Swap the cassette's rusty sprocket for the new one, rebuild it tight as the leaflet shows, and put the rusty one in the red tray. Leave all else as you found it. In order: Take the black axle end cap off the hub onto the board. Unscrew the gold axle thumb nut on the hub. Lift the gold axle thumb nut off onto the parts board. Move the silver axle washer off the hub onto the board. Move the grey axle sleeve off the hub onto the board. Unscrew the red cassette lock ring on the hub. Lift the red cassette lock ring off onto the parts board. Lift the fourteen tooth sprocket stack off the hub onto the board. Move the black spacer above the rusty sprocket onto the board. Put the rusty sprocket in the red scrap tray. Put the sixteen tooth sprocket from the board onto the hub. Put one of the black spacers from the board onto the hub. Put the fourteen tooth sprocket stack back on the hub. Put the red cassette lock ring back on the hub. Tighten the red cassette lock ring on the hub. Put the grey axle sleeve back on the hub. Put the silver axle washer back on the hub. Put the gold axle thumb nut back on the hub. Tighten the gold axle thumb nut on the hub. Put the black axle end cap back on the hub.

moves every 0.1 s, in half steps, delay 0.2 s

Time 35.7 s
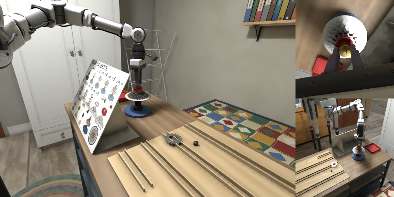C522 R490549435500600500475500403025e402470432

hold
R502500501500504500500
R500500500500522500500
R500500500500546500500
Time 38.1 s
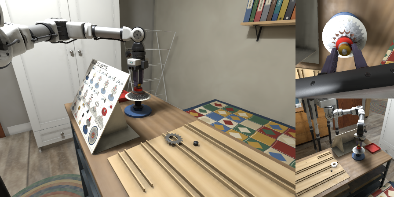C522 R490549435500600500562500578033e399488437

R500500500500604500500
R500500500500604500500
R500500500500606500500
R500502500500606500500
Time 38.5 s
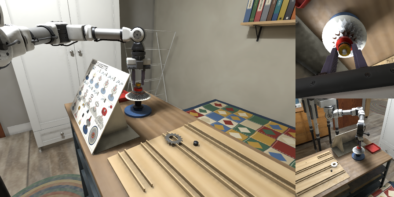C522 R490549435500600499599500511033e399491437

R500502500500604500500
R501500498500600500500e504518502
R500500500500584500500
R500500500500560500500
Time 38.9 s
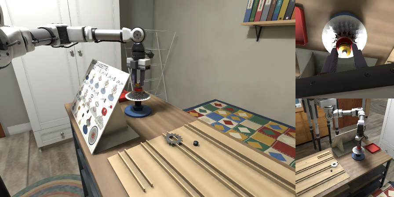C522 R489549435500600499579499438033e399493437

R500500500500532500500
hold
hold
R500500500500500500467
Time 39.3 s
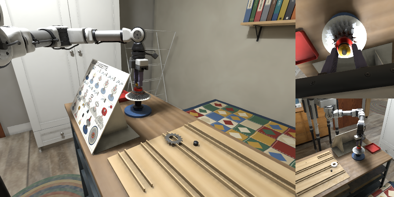C522 R490549435500600499550499413033e399495437

hold
hold
hold
hold
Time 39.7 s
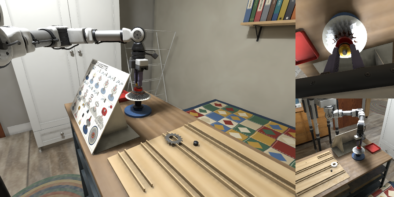C522 R489549435500600499550499413025e399495437

hold
R501500498500478500500
R501500498500452500500
R501498498500426500500
R501498498500406500500
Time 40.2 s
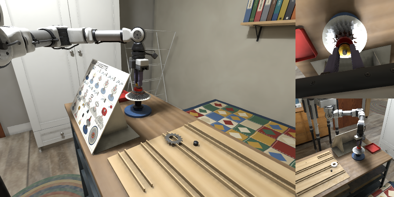C522 R489549435500600499559499420025e399495437

R501498498500396500500
R501498498500394500500
R501498498500394500500
R501498498500394500500
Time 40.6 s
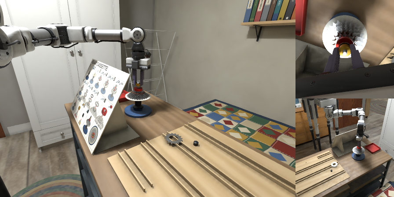C522 R489549436500600499597499476025e399493437

R501498498500394500500
R501498498500394500500
R501498498500394500500
R501498498500394500500
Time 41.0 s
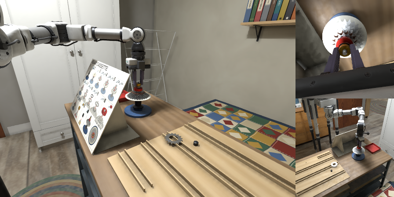C522 R489549436501600500586500551025e399491437

R503498499500394500500
R503498499498394499500
R503498499498394499500
R503498499500394500500
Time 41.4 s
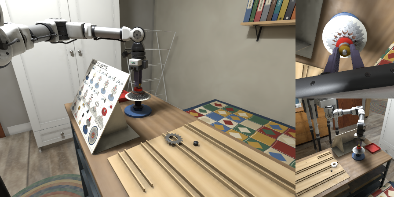C522 R489549435500600500524500597025e399488437

R503498499500394500500
R503498499498394499500
R503498499498396499500
R503498499500396500500
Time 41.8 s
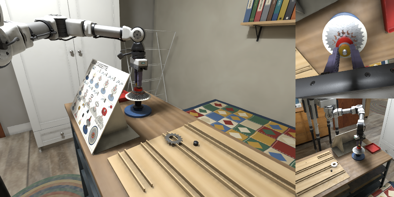C522 R489549435500600500448500585025e399485436

R502498501500394500500
R500498500500394500500
R500498500500396500500
R500498500500396500500
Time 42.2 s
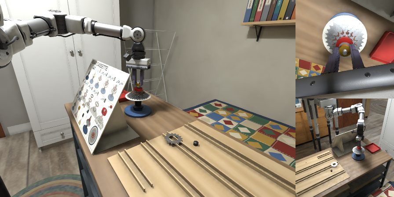C522 R489549435500600500403500524025e400481435

R500498500500394500500
R500498500500394500500
R500498500500394500500
R500498500500398500500
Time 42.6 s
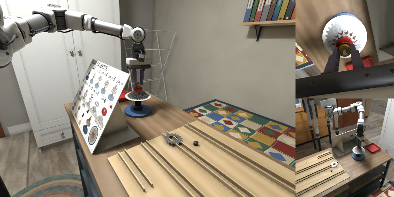C522 R490549435500600500415500448025e400476434

R500498500500418500500
R498498499500440500500
R498498499500468500500
hold
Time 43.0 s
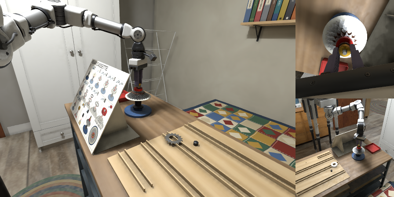C522 R490548435500600500466500406025e401472432

hold
R498498499500500500514
R498498499500500500508
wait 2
R500500500500504500500
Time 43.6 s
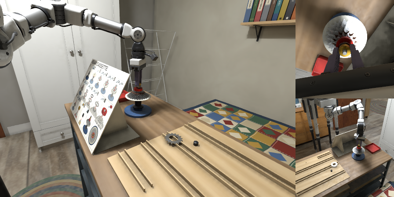C522 R490548435500600500475500403025e402470432

R502502501500522500500
R500500500500546500500
R500500500500572500500
R500500500500594500500
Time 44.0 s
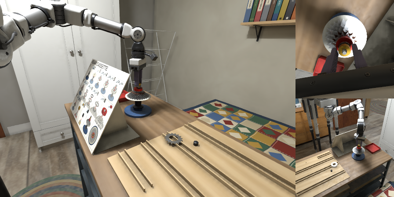C522 R490548435500600500468500405033e401471432

R500500500500602500500
R500500500500604500500
R500500500500606500500
R500500500500606500500e497528507
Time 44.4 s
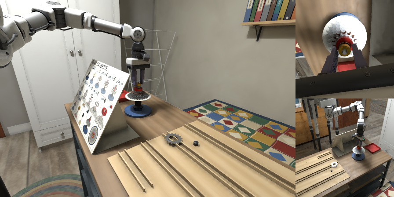C522 R490548435500600500418500443033e401475434

R500502500500604500500
R502502501500604500500
R500500500500604500500
R500498500501606498500
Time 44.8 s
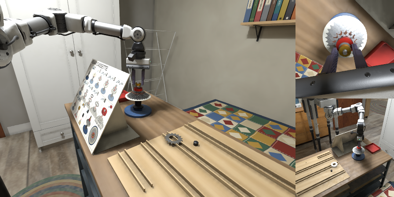C522 R490548435500600500402500518033e400480435

R500500500500606500500
R500502500500604500500
R500500500500604500500
R500500500500604500500
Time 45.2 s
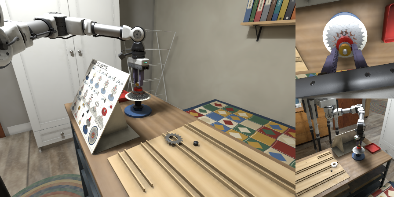C522 R489548435500600500443500582033e400484436

R500500500500606500500e498522504
R500500500500606500500
R500500500500604500500
R500500500500604500500
